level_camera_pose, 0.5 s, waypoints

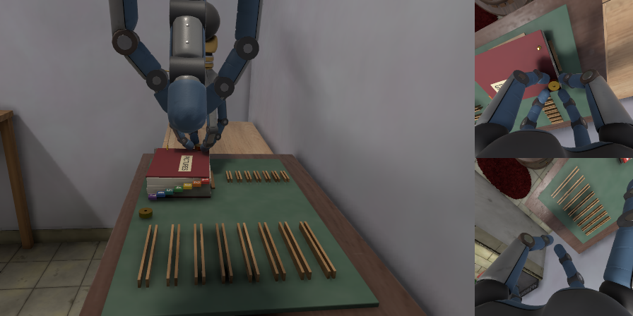R -45 59 333, 0 100 0, 99 0 13, 9, tips 0 -14 179, 146 0 157, 0 14 179, -146 0 158. L -82 255 816, 0 100 0, -52 0 85, 33, tips 0 26 179, 25 0 178, 0 -26 179, -26 0 179. Base. Camera 1217, 2 34 94, 100 -5 0
R489515333500600500599500513009t500500500i500500500m500500500r500500500 L480564454500600500448500585033t500500500i500500500m500500500r500500500 B500500500

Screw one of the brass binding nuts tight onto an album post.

L480564454500600500401500510033
